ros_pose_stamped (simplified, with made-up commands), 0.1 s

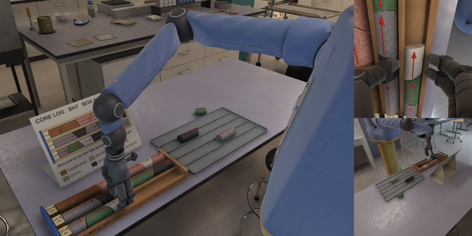R 668 70 72, 6 1 -100, -93 35 -5, 49, tips 0 -38 176, 15 34 178, -15 34 178. Base. Camera 101 650 857, 42 -75 -51, -87 -49 0
pose: {position: {x: 0.6679, y: 0.0705, z: 0.0724}, orientation: {x: -0.569, y: 0.822, z: -0.012, w: 0.027}}
gripper: {position: 0.0492}
thumb: {thumb_x: 0.0000, thumb_y: -0.0376, thumb_z: 0.1763}
index: {index_x: 0.0152, index_y: 0.0339, index_z: 0.1779}
middle: {middle_x: -0.0152, middle_y: 0.0343, middle_z: 0.1783}
base: {forward: 0.0000, left: 0.0000, turn_left: 0.000}

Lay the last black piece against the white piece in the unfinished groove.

pose: {position: {x: 0.6671, y: 0.0408, z: 0.1026}, orientation: {x: -0.569, y: 0.822, z: -0.013, w: 0.026}}
gripper: {position: 0.0483}
thumb: {thumb_x: 0.0000, thumb_y: -0.0361, thumb_z: 0.1763}
index: {index_x: 0.0152, index_y: 0.0334, index_z: 0.1779}
middle: {middle_x: -0.0152, middle_y: 0.0338, middle_z: 0.1783}
